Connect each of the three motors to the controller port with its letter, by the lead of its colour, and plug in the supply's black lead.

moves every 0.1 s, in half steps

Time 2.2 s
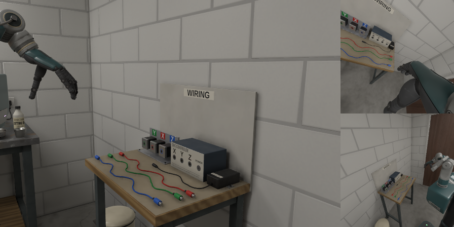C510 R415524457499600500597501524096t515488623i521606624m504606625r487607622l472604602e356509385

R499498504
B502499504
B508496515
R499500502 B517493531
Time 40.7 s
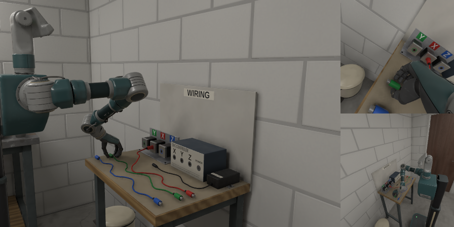C510 R429613587497599515581494558025t515530624i521570626m504569626r487569621l472571609e467522527

R494502497t499500501i500494500m500494500r500495500l500495500
R494500497i500493500l500495500
Rt499502501i500494500m500494500r500495500l500495500
Rt500502500i500493499m500494499r500495500l500495500
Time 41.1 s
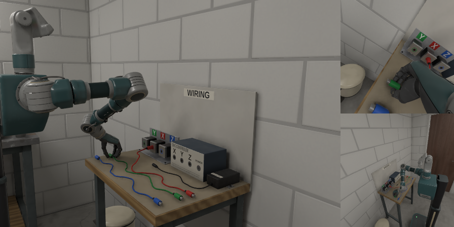C510 R429613587497599515581494558017t515531624i521563626m504564626r487564621l472566609e467522527

Rt500503500i500493499m500494499r500495500l501495500
Rt500499500i500499500m500497500r500495500l501495500
Rt500508498i499496499m500499500r500495500l500495500
Rt501517494i499492497m500497498l500496500
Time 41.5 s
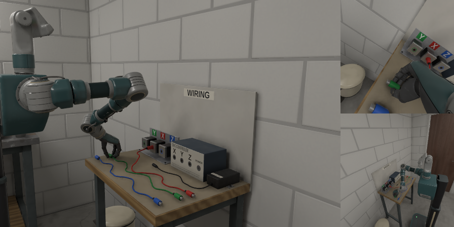C510 R429613587496599515581494558014t516532625i521561626m504560626r487558622l473560609e467521527

R497498500t502524491i499488495m500495497
R499492499i500487495m500493497r500498500l500498500
R499482499
R500474497500502500500
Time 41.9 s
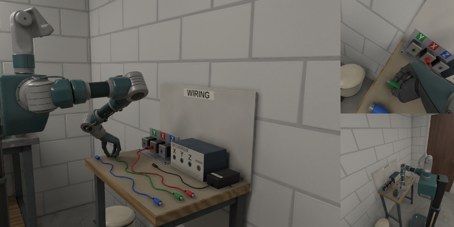C510 R429611586496599515581494558011t516534624i522561625m504560625r487556622l472557609e468520527

R500468500501512501500
R503464503501526501500
R507464507501538501500
R511466509499548501500
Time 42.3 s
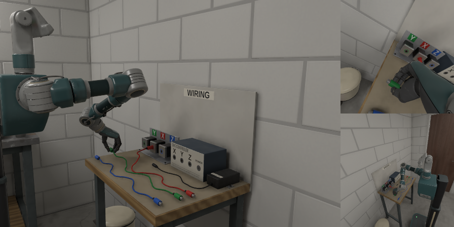C510 R430604587498599516590495543011t516534624i522561625m504560625r487556622l472556609e467518527

R514476506500554503500
R515482507500556503500
R517488506500558503500
R515492507500560503500
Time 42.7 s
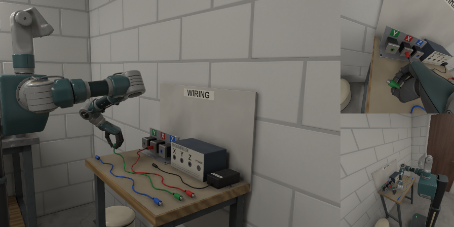C510 R434600588502599515600497504011t516534624i522560625m504560625r487556622l472556609e464520532

R515494507501560501500
R518494507500558500500
R518494507500558503500
R518496507500558503500e483500522
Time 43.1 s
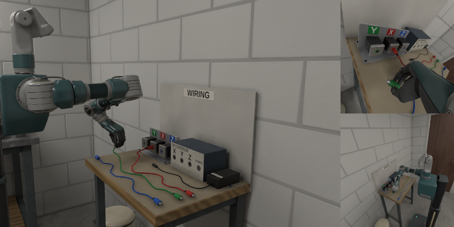C510 R439599590507599513592498462011t516534624i522560625m504560625r487557622l472556609e461524536

R517496506500558503500e478488526
R515494507501556501500e480478522
R514496506501548501500e481486521
R513494507500540500500e488494511
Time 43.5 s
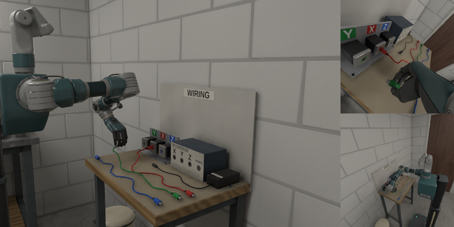C510 R443598591510599510570500429011t516534624i522560625m504560625r487557622l472556609e457521541

R510496504500530500500
R504498502501522501500
hold
R500498500
